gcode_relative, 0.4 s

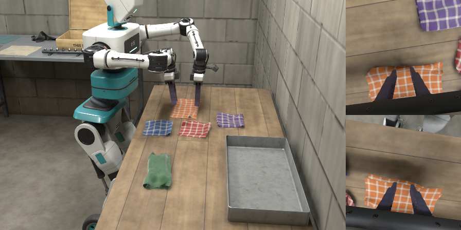R 352 54 44, 15 3 -99, -18 98 0, 40. L 472 73 43, -4 -1 -100, 18 -98 0, 40. Base. Camera 914 -1910 876, -25 88 -41, 96 28 0

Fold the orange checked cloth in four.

T1 G91 G1 X2.2 Y4.1 Z-24.0 A-0.1 B0.5 C-0.1 S40.3
T2 G91 G1 X-6.1 Y0.8 Z-24.6
